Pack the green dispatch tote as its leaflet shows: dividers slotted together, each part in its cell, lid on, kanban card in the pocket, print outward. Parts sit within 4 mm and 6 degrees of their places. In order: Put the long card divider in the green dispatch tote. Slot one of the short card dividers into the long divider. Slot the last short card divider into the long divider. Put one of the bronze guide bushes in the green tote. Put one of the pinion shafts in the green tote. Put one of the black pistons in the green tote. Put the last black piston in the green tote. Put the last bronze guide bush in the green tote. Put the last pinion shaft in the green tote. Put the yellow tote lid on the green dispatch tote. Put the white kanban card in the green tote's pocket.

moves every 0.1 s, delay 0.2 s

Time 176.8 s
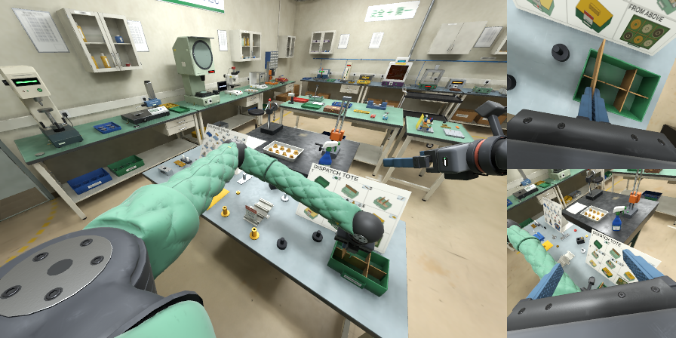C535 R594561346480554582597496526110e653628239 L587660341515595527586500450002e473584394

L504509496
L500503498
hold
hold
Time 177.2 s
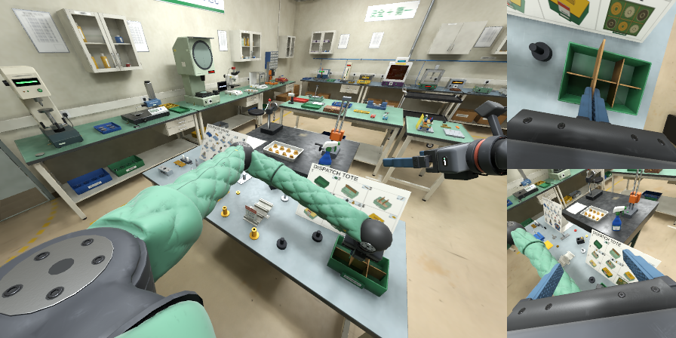C535 R594561346480554582597496526110e652628239 L592664337518595525581500442002e479586392

hold
hold
L499499500
L498499501
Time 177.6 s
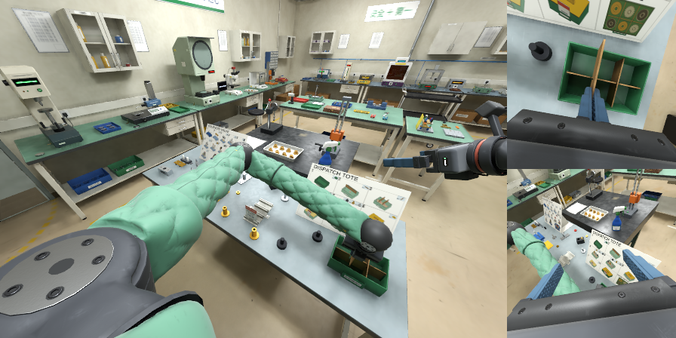C535 R594561346480554582597496526110e653628239 L592664337518595525581500442002e479586392

hold
hold
hold
hold
hold
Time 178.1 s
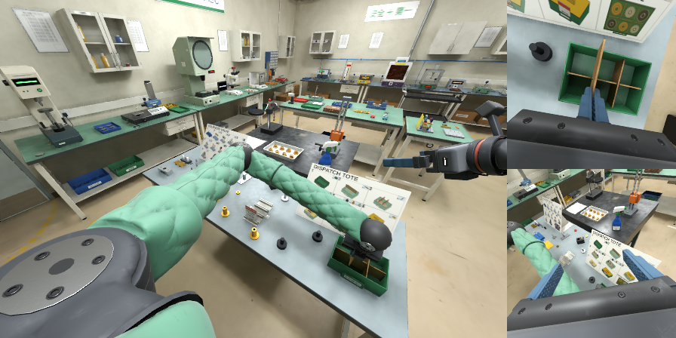C535 R594561346480554582597496526110e653628239 L592664337518595525581500442002e479586392

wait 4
L499499500
L499500500500501500500
L499502500
L499503500
L499504500
L499504499
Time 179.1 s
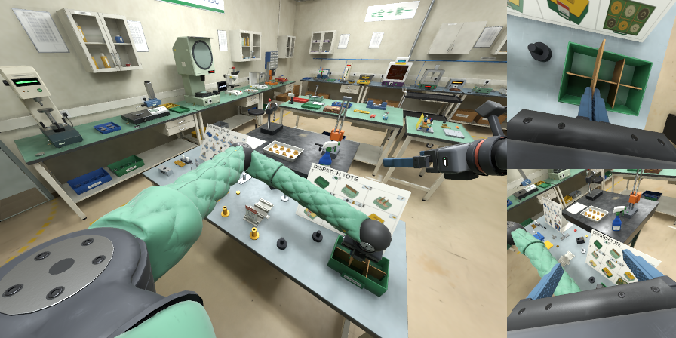C535 R594561346480554582597496526110e653628239 L592665338518595525581500441002e479587392

L499505499
L499505500
L498504500
L498504500
